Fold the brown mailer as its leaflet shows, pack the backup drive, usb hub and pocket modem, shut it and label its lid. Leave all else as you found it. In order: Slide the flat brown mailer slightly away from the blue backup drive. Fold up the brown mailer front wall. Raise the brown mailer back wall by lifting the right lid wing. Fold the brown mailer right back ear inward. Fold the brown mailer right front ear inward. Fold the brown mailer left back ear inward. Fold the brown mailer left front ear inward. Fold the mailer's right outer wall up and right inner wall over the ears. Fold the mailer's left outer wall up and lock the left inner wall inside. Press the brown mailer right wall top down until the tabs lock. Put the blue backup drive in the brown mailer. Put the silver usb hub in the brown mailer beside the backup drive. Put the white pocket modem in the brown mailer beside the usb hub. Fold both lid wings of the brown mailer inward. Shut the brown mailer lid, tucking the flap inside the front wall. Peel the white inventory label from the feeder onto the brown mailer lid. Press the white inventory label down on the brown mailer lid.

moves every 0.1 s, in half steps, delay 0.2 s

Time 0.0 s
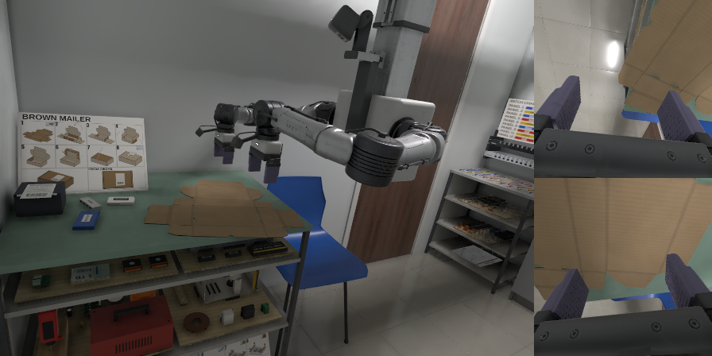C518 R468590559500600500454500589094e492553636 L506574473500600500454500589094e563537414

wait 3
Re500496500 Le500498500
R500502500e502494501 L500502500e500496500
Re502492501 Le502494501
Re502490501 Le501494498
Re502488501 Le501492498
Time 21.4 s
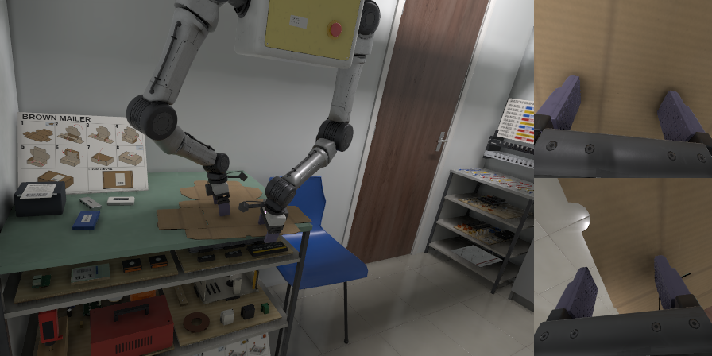C518 R516628494489594532469466589070e569546533 L475628525519598507534500406094e429539463

R498468513498500499500
R497466518496500499500e506496532
R493462522494500498500
R491460528492500497500
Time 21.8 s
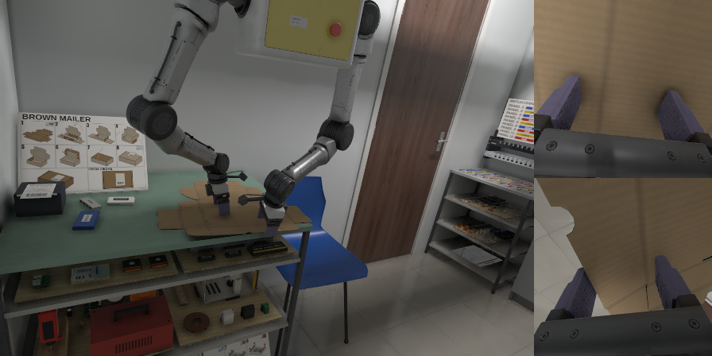C518 R516623495490595530468468589071e570546537 L475628525519598507534500406094e429539463

R486460535491500498500
R485462544491502498500
R482468551491502498500
R480476557492502497500
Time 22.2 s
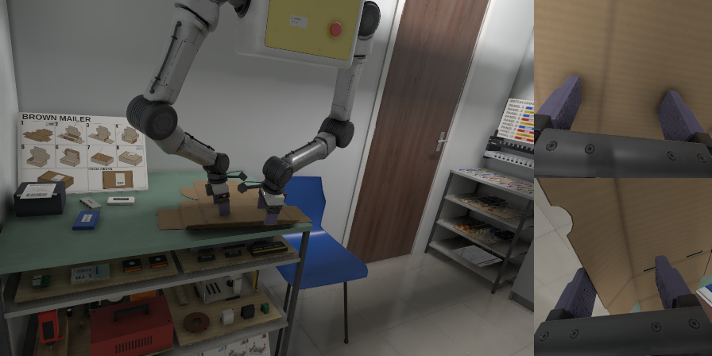C518 R514615501492597523467476591071e572545545 L475628525519598507534500406094e429539463

R479490562491502496500
R479504564488502496500e492488551
R479516564488500496500
R479528564488500496500
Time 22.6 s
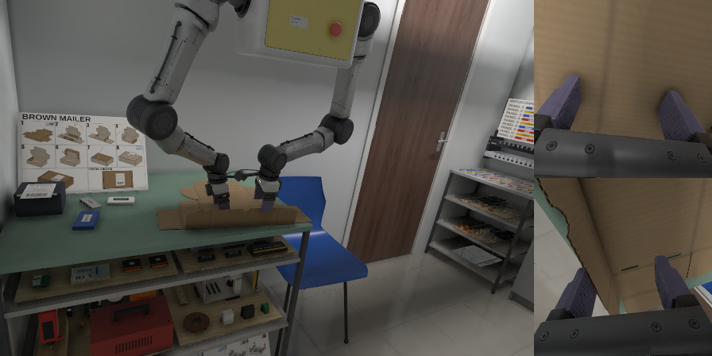C518 R510612511495599514467485593071e572542555 L475628525519598507534500406094e429539463

R483534557491502496500
R486538549494502498500
R493526530498500499500
R498510513
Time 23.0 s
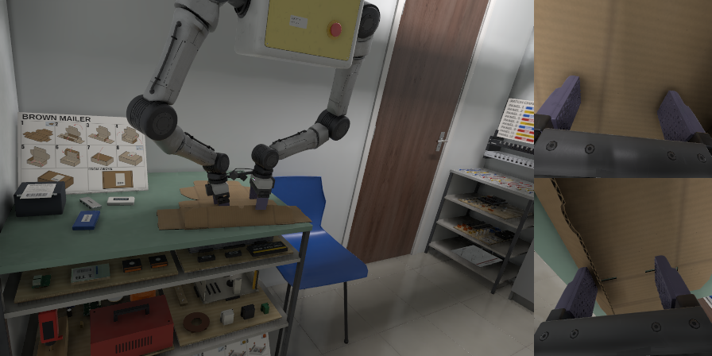C518 R506618522497600506467493594071e570540561 L475628525519598507534500406094e429539463

R504492498509500502500
R511474488512500504500
R522454494510500503500
R534438515507502500500
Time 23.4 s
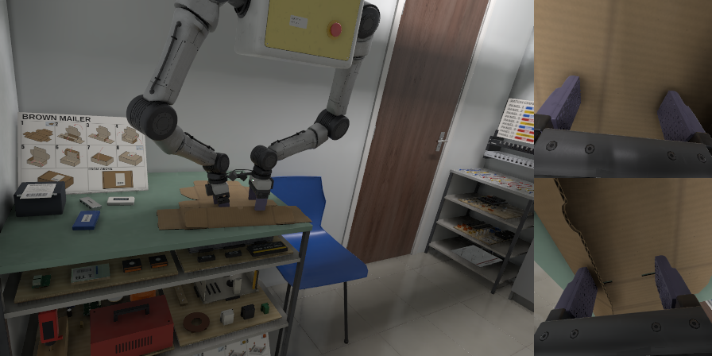C518 R507615520496599509467490594070e571541561 L475628525519598507534500406094e429539463

R542428544503502500500e547474550
R545428556498500499500e551466563
R532452541
R514480515
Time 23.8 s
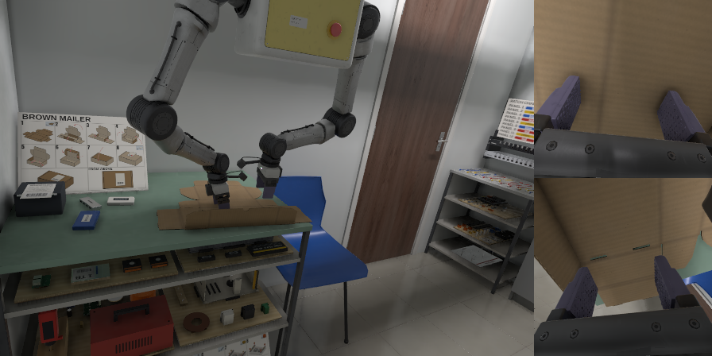C518 R514602528496599510467489594070e580536569 L475628525519598507534500406094e429539463

hold
hold
hold
hold
R503502500
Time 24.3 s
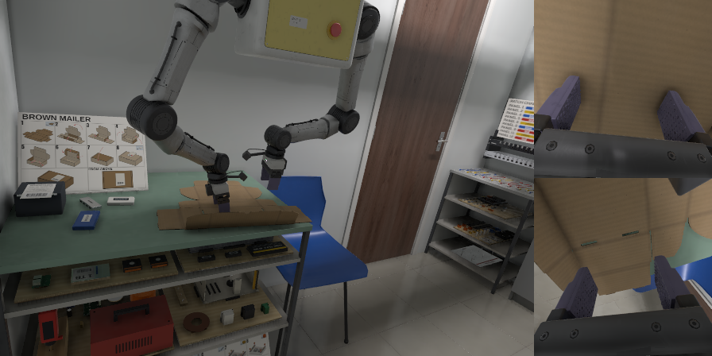C518 R515600529497599510467489594070e582535571 L475628525519598507534500406094e429539463

hold
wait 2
R503506532497528500495 L500502497
R502510564494554501490 L500482503
R501512583493568502500 L500456530501500498500
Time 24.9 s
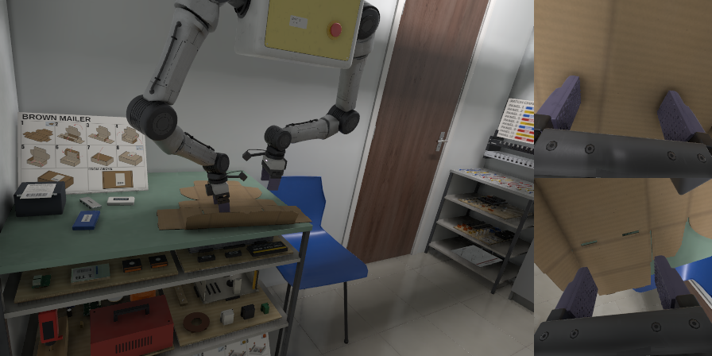C518 R516600530497599510468490594070e583535571 L475628525519598507534500406094e429539463

R497512580493568502485 L497440565501496498500
R499514582494568501500e522490504 L493456600500492500500
R499514582494568501488 L495482621500490500500
R499514584493568502500 L495498631500490500500
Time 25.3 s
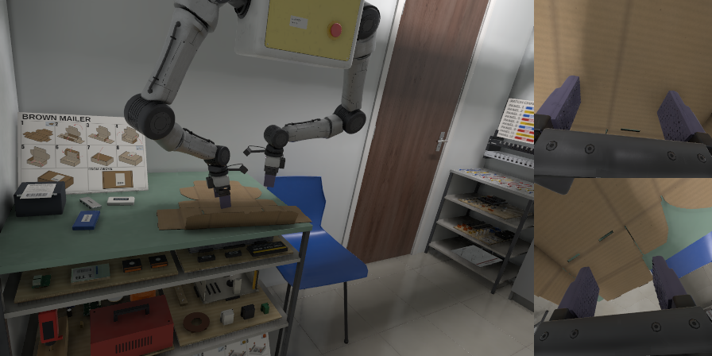C518 R516602546500600506515494599057e590533571 L474619533520598508536500407094e427540468

R501516586493568502495 L495500631500490500500
R501522593496566502500 L495502624500490500500
R503530602497566500495 L495508614500492500500
R505536611500564500500e487498510 L495528574500494500500
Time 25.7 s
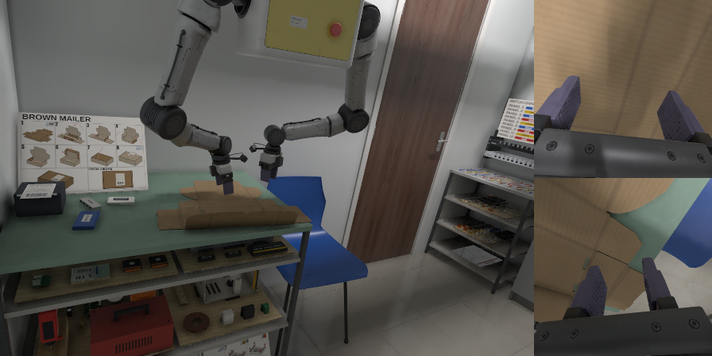C518 R516605563500600501560499580044e592532571 L473618560519598509542500409094e434542490

R506542612501558498497 L497544530
R507550598501548498500 L500544500
R506558572501536498500 L500532497
R502562541503520500500 L500518500
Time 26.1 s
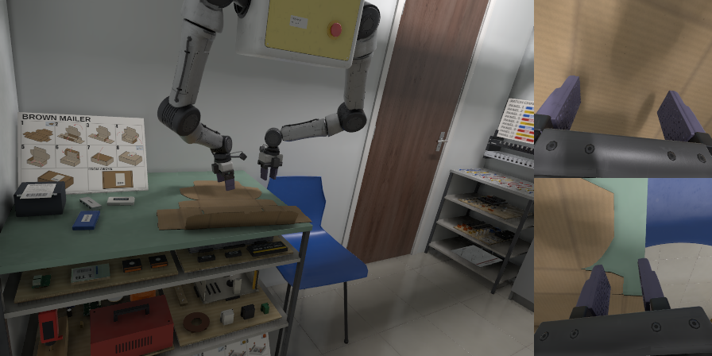C518 R517613586501600500588499547036e588532573 L472624573519598509546499411094e439542500

R501558516 L500514500
R500538500500500500500 L500512497
L500514497
R500502500 L500518497
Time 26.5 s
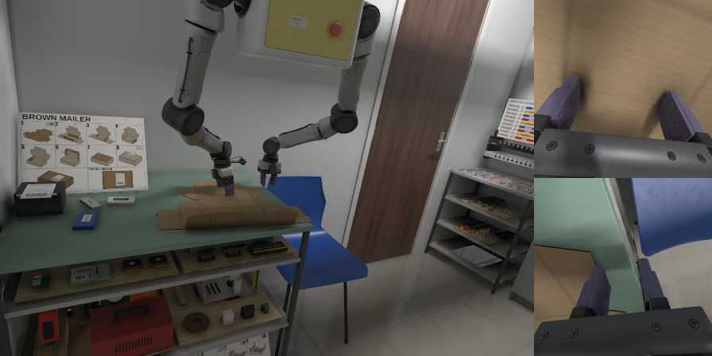C518 R517626593502600500594498535036e581535571 L472628573519598510546500411094e440542502

L500520497
L500522497
hold
hold
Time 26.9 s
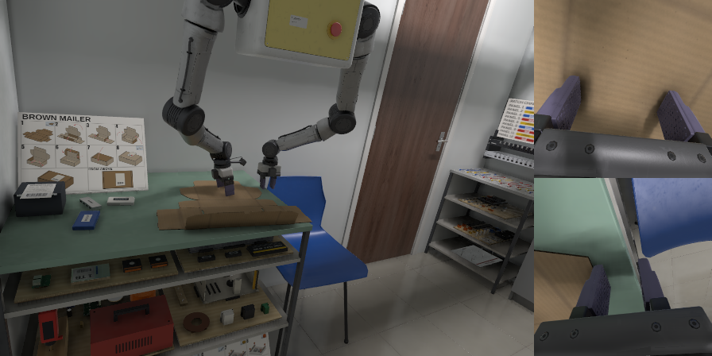C518 R517626593502600500594498535036e581535571 L472628573518598509546500411094e441542502

hold
hold
R502498501
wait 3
R500508503
R502516504
R500518503
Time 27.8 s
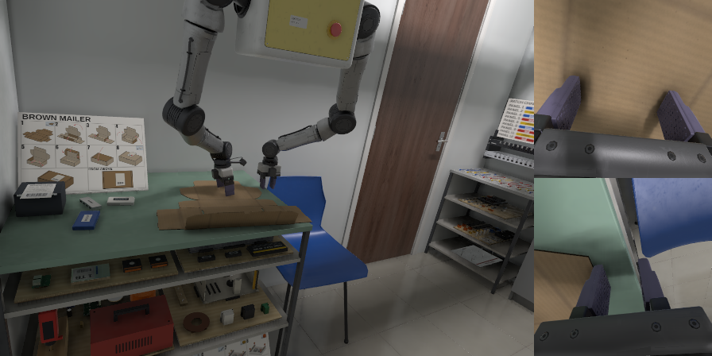C518 R517627594502600500594498535036e581535571 L472628573518598509546500411094e441542502

R502512501
R494506498
R488502496
R483502492
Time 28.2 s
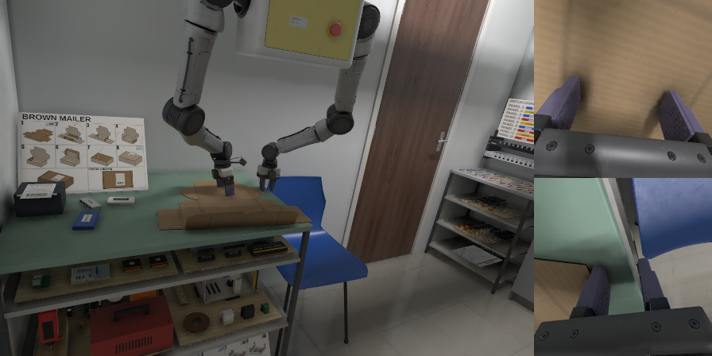C518 R517629594502600500594498535035e579535571 L472628573518598509546500411094e441542502

R479502492
R486500495
hold
R491498496
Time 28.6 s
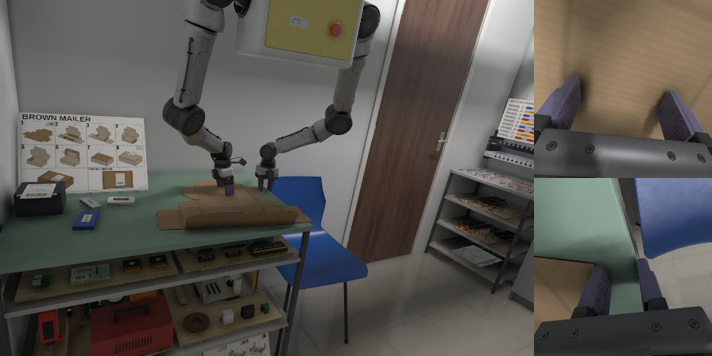C518 R515629593502600501594498535034e577536570 L472628573517598509546500411094e441542502

R491494496
R489484494498500506500
R486474495497500510500
R480466493496500512500
R474460491495500514500e523490510
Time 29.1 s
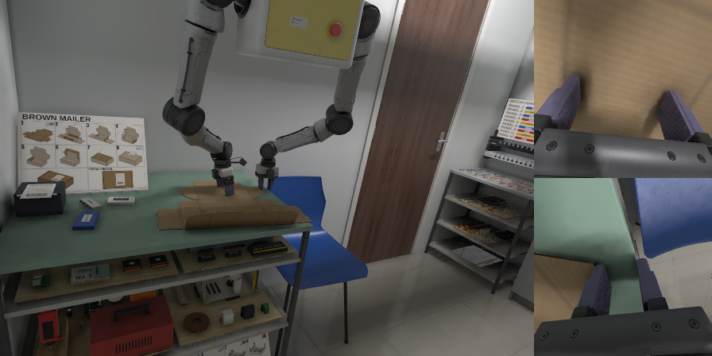C518 R515626593500600500594500535034e579535571 L472628573517598509546500411094e441542502

R468458489494500515500
R470466487494498518500
R491494496486498535500
R515520504479500554500
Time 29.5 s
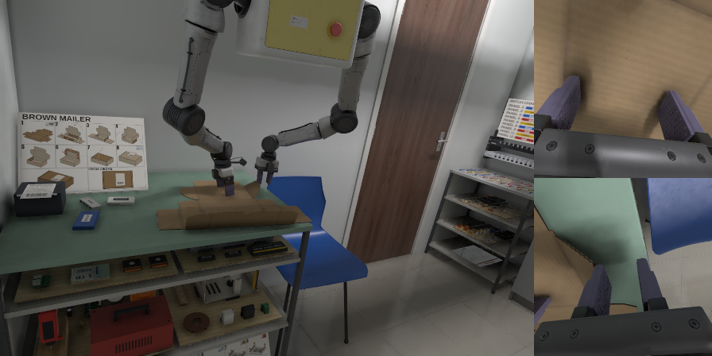C518 R511619592491600497593509535035e584534572 L472628573517598509546500411094e441542502

R518524503476502562500
R502510501478502563500e526508472
R484504498480500560500e499520462
R476506492482500554500
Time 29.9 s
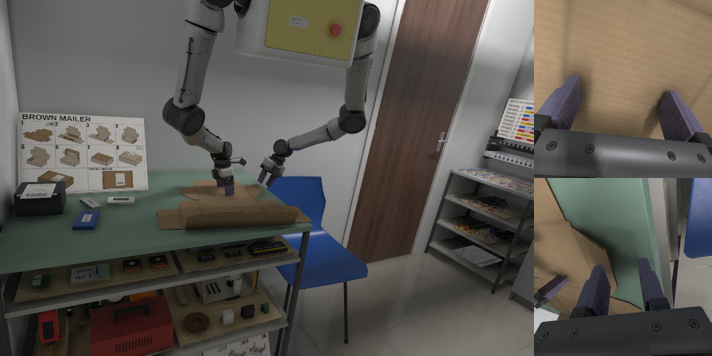C518 R512622592454587482581550530036e592533569 L472628573518598509546500411094e441542502

R467504488486500542500
R462502487491500528500
R464500485495500514500
R468498489498500506464
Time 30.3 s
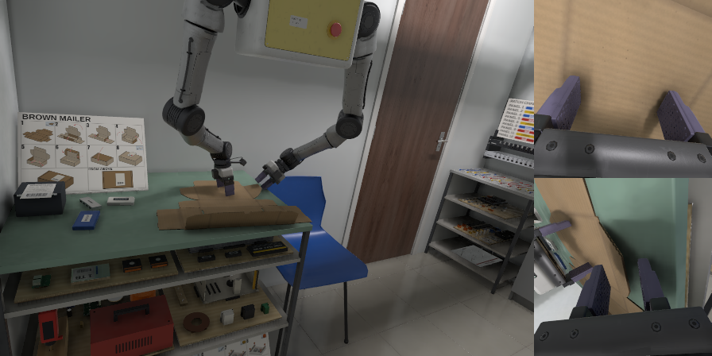C518 R506623590430566474562575523036e585538562 L472628573518598509546500411094e441542502

R480496493
hold
hold
hold
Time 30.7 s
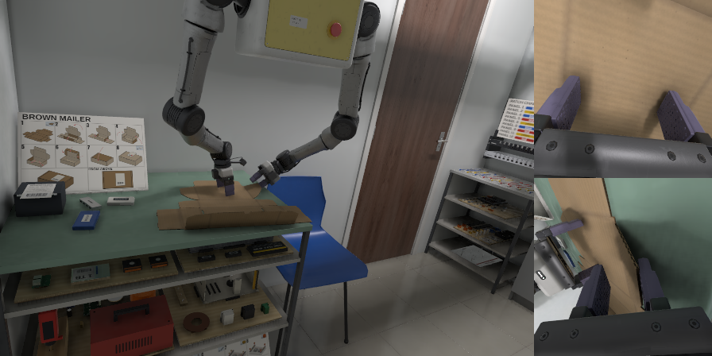C518 R501622588428564473560577523033e583539561 L472628573518598509546500411094e441542502

hold
hold
hold
hold
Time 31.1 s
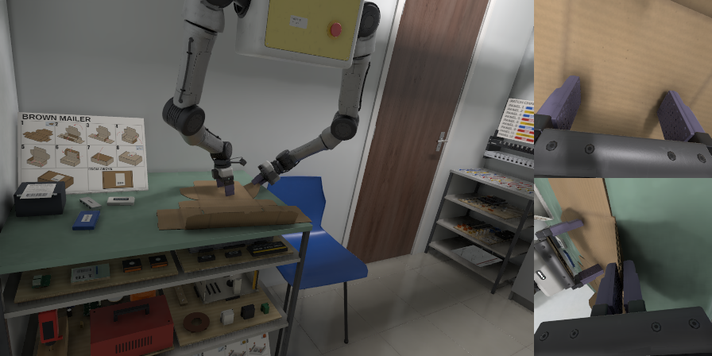C518 R501622588428564473560577523003e583539561 L472628573518598509546500411094e441542502

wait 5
L500520497
L500506497
L498486496
L491454478
L480424460502502497500
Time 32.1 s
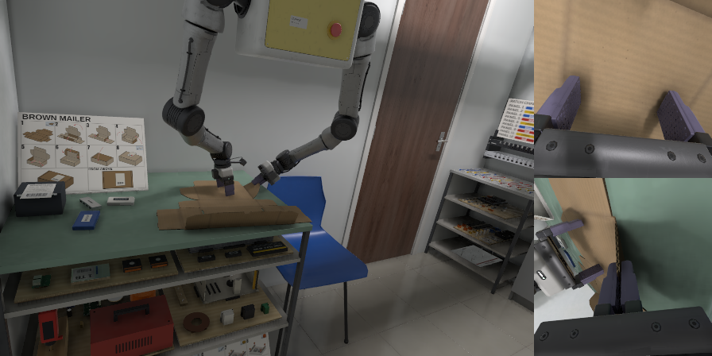C518 R501622588428564473560577522002e583539561 L472627573518598509546500411094e440542501

L465438426502504497500
R498502499 L454472398501504496500
L450496380501506496500e441480389
L447500378502506494500e443472390
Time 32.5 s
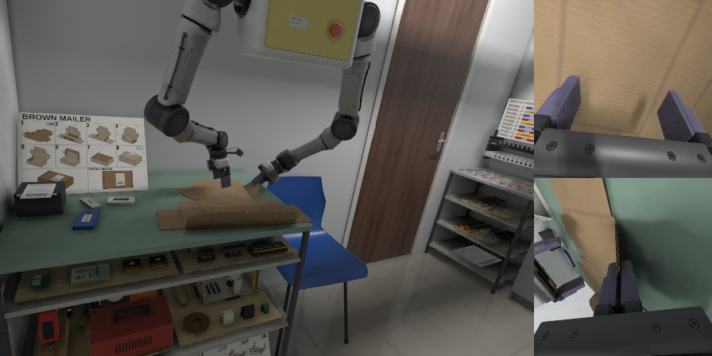C518 R501622588428564473560577523002e583539561 L466615560520597510544500410094e428541485

L445500379502506494500
L444500381501506496500
L446500382501504496500
L446500382501504496500
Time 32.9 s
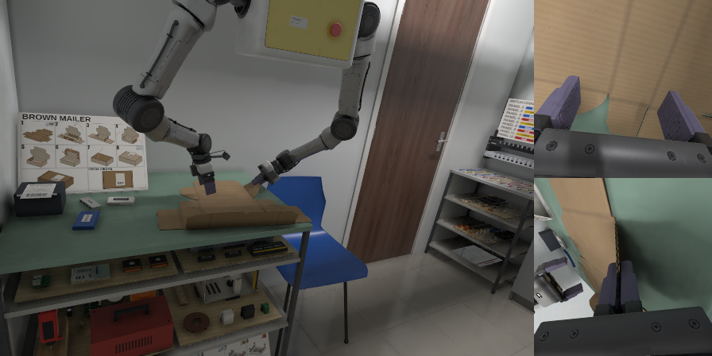C518 R501622588428564473560577523002e583539561 L455615535524597510540500408094e415533463

L446500382502506497500
L446500382504506495500
L450510393502504494500
L458524409501504496500
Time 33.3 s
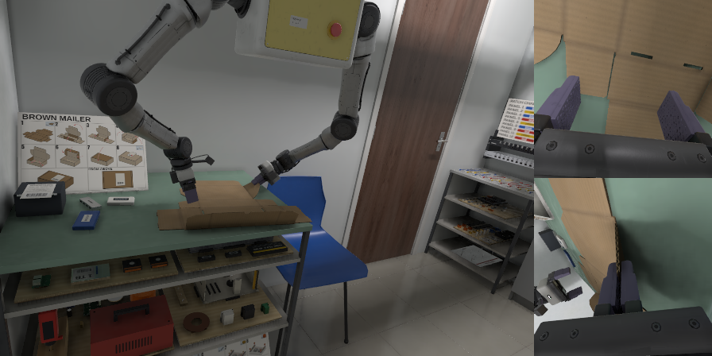C518 R501622588428564473560577523002e583539561 L444615510527596511537500407094e404520447

L475540444
L491550476
L500546497
L500534503
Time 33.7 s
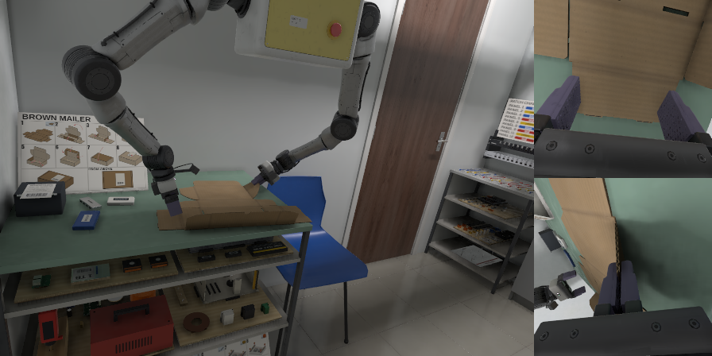C518 R501622588428564473560577523002e583539561 L438622497529595511535500406094e402516444

L500522500
L500514500
L500510500
L500512500
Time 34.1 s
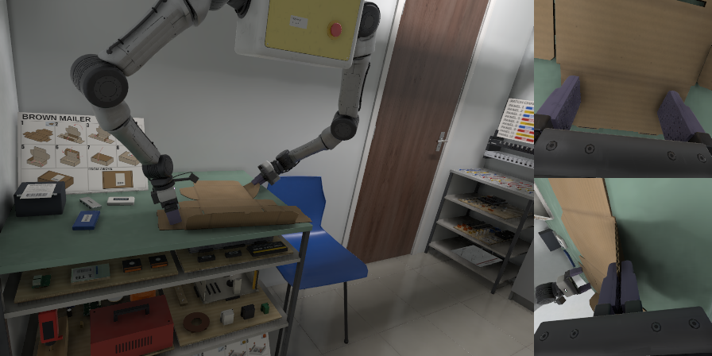C518 R501622588428564473560577523002e583539562 L438627497529595511535500406094e404519446

L500516500
L500520500
L500522500
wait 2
R506476495515502514500
R512450487531500528500
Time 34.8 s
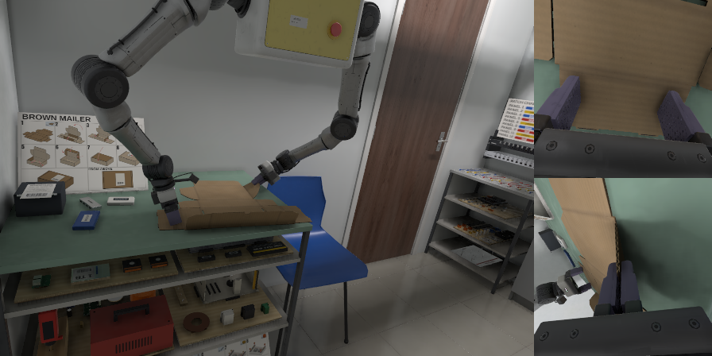C518 R501622588428564473559577523002e582539562 L438627497529595511535500406094e404519446

R520430477543500540500
R523422470546496545500
R524420461550492547500
R526420455552488547500
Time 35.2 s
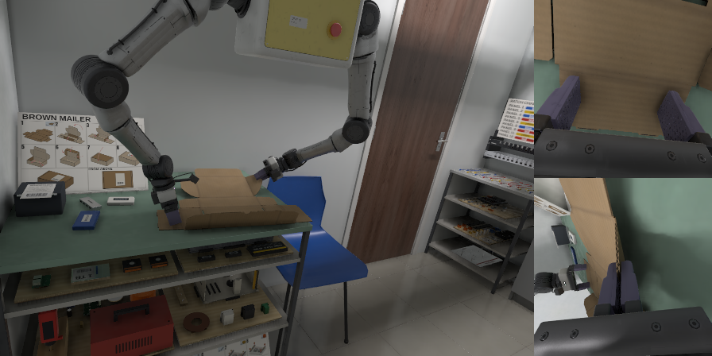C518 R504610584414550487540580545002e596539549 L438627497529595510534500406094e404519446

R528426446552484547500
R529432437551480545500
R532440427548474546500
R533446420548468543500e518492453
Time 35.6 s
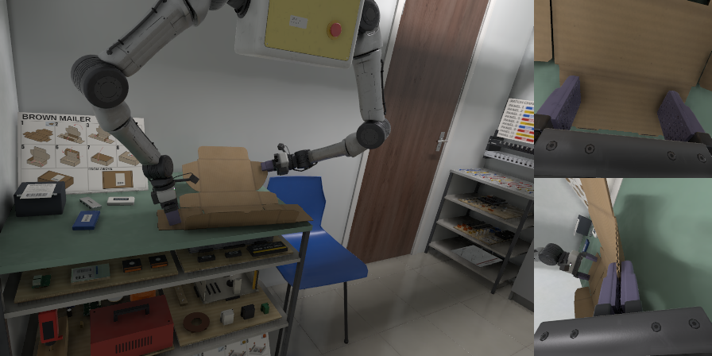C518 R510594572403521491506561579002e603539530 L438627497529595510533500406094e404519446

R533458412547462540500e519490472
R535470406545458536500
R535486399546456532500
R535500394548460526500
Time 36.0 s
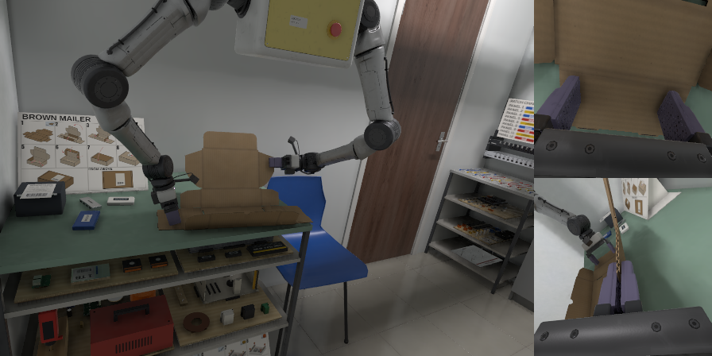C518 R517586555404501471472527592002e607537522 L438627497529595510533500406094e404519446

R533516392548470519500
R533534395548482516500
R531546406545492514500
R523548422540498513500
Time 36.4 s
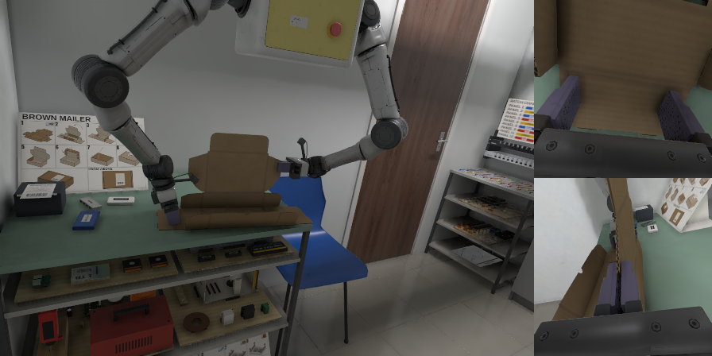C518 R523587537411500455455492589002e610535515 L438627497529595510533500406094e404519446

R512532457527500508500
R502516484
hold
hold
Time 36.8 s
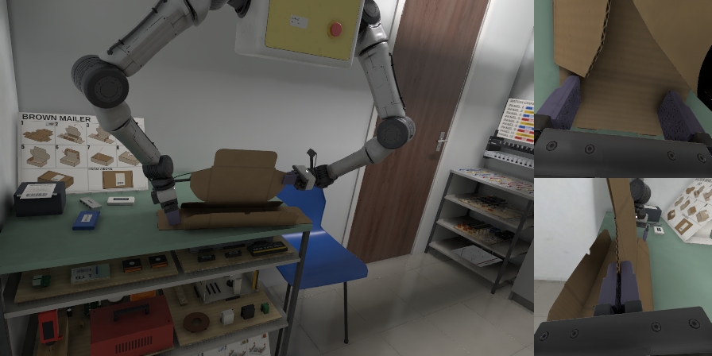C518 R527592527411503455456471585002e611533508 L438627497529595510533500406094e404519446

hold
R494508505494500495500e499504512
R484492535476508489500e500506520
R471476568453516482500e498508526
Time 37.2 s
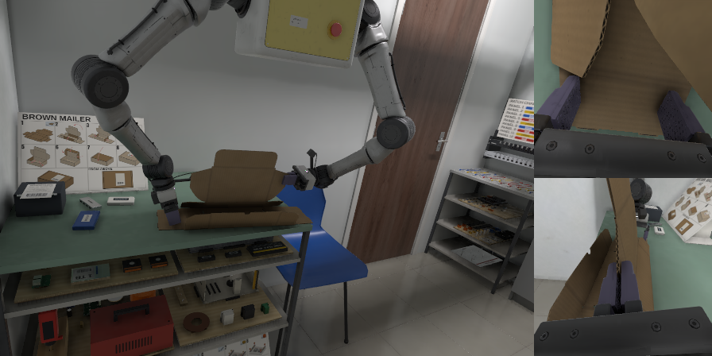C518 R527592527411503455456472585002e611533508 L438627497529595510533500406094e404519446

R466470592443522480500e492510531
R463476600444524478500
R462490601445524477500
R462504601445524474500
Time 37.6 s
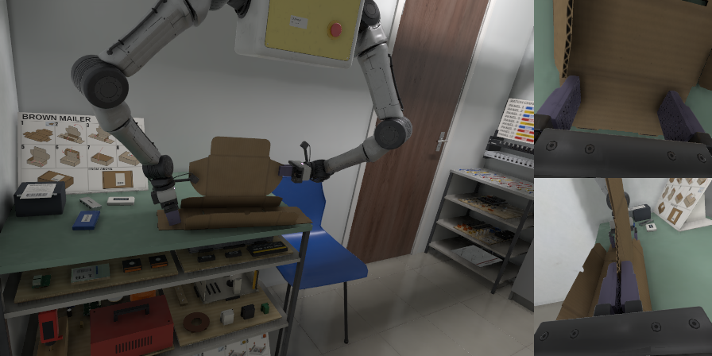C518 R520585545406500467468515593002e610535515 L438627497529595510533500406094e404519446

R460518600444524471500
R465526591449520472524
R476520559467512480500
R489508524487506490500
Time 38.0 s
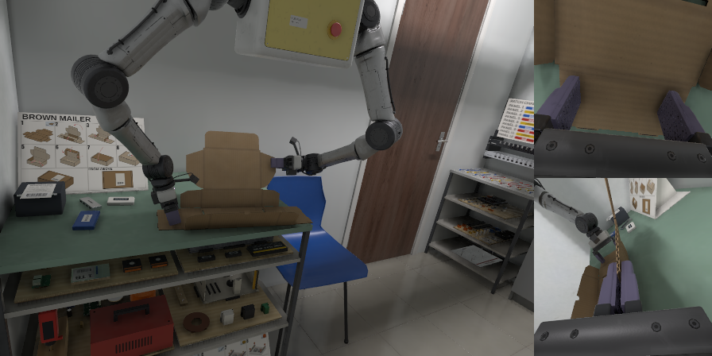C518 R514588563403507479485550585002e605538524 L438627497529595510533500406094e404519446

hold
hold
hold
R508500503e508498506
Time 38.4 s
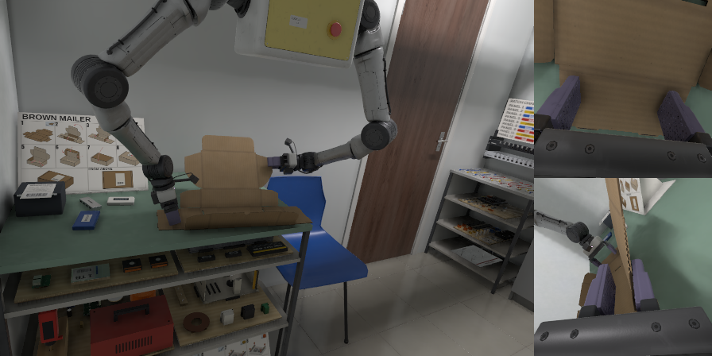C518 R512589566402510481489555583026e605539526 L438627497529595510533500406094e404519446

R541498508e526488505
R576502512498500499480e542480501
R590532503495502494500e534482495
R578564493487504488474e515492496
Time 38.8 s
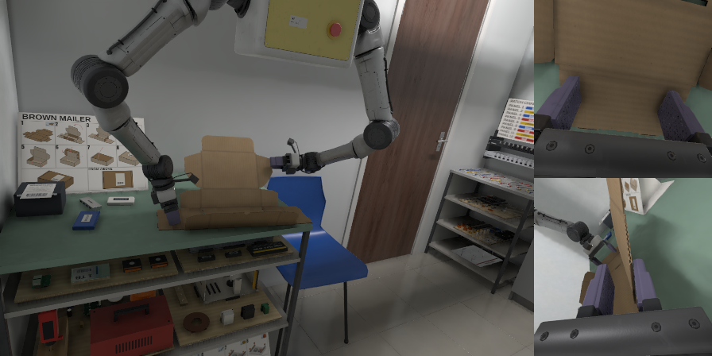C518 R522590567402511481490556582026e609536527 L438627497529595510533500406094e404519446

R546570495473510472500e511496506
R518560509461514458500e516492522
R502548517454516451500
R500544520453516450500
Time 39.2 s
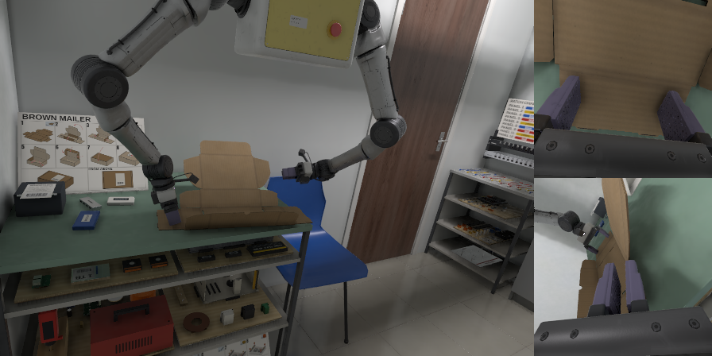C518 R530603567405528484510572569000e613535528 L438627497529595510533500406094e404519446

R498540519453518450500
R500540517453518450500
R501540516451516448500
R502536517453516452500
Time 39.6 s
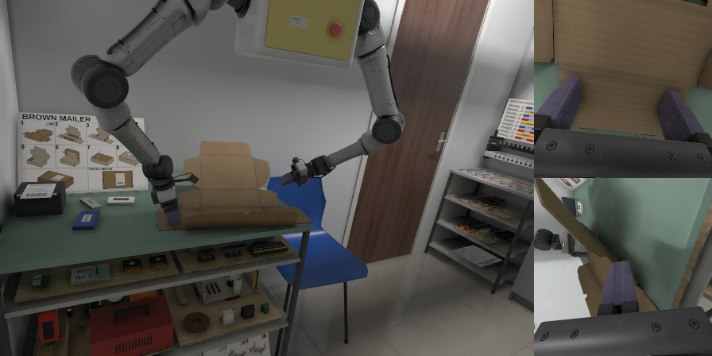C518 R530611570416551481540581543000e615532539 L438627497529595510533500406094e404519446

R503522512471512468500
hold
R503502500
hold
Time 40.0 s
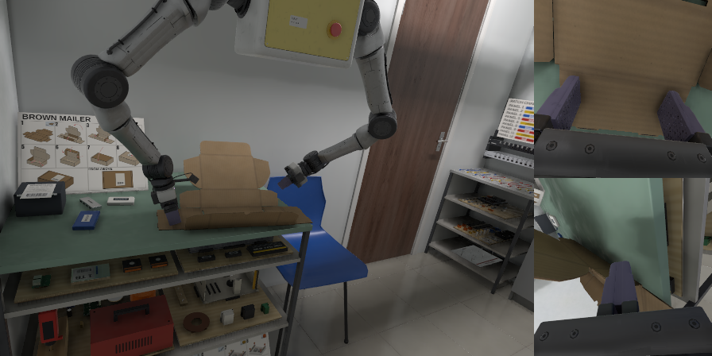C518 R530616572428564475561576521000e614531549 L438627497529595510533500406094e404519446

R499504502
R486520499
R471538496
R462546491
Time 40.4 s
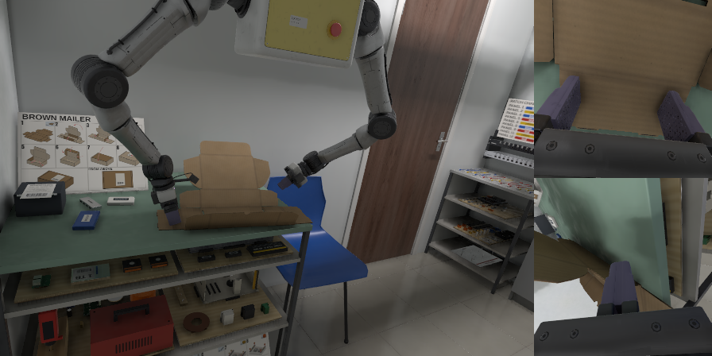C518 R528618572428564475561577522000e612532549 L438627497529595510534500406094e404519446

R463542490
R468528486
R472514481e477510500
R489504472
